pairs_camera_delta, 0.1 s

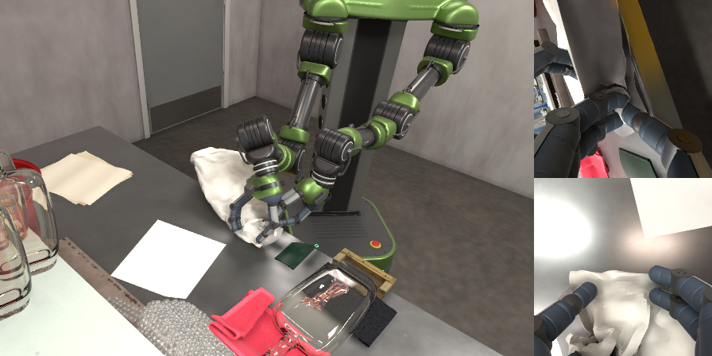R -44 128 938, -35 91 20, -85 -40 34, 48, tips 0 -33 145, 12 32 146, -12 32 146. L 26 110 970, -77 63 0, 53 65 54, 0, tips 0 3 146, 12 -4 147, -12 -5 147. Camera 1403, 7 -83 -55

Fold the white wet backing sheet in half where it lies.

R: position x=+0 y=+2 z=+1 rotation rx=+0.3 ry=-0.1 rz=+0.0 grip=+1 thumb thumb_x=+0 thumb_y=+0 thumb_z=+0 index index_x=+0 index_y=+0 index_z=+0 middle middle_x=+0 middle_y=+0 middle_z=+0 | L: position x=-1 y=+8 z=+5 rotation rx=+0.2 ry=+0.1 rz=-0.4 thumb thumb_x=+0 thumb_y=-19 thumb_z=-11 index index_x=+0 index_y=+16 index_z=-8 middle middle_x=+0 middle_y=+17 middle_z=-8
